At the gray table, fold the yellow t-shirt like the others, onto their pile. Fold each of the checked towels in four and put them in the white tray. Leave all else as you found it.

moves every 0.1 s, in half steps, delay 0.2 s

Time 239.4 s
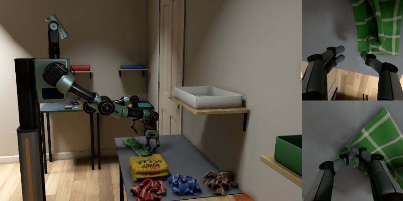C510 R501657664502600505403500526000t500494645i512503646m488505647e431575628 L477643725517598490405513470036t500527645i512474646m488474646e390595714

L469524468498484514500
L475542474498490510500
L482556486
L493548494
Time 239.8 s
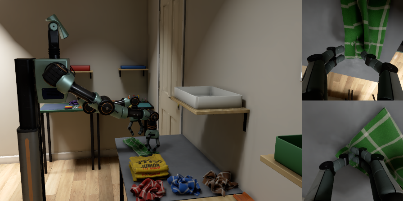C510 R501657664502600505403500526000t500494645i512503646m488505647e431575628 L471646718505599490410500457036t500527645i512474646m488474646e390595709

L496528497
hold
hold
hold
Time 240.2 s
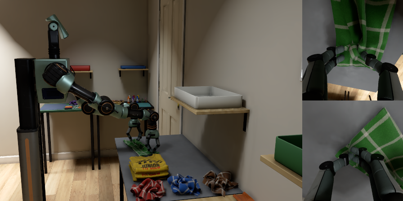C510 R501657664502600505403500526000t500494645i512503646m488505647e431575628 L469655716502599490411498455036t500527645i512474646m488474646e389596708

hold
Lt500496500i500504500m500504500
hold
Lt500496500i500504500m500504500
Lt500496500i500504500m500504500
Lt500496500i500504500m500504500
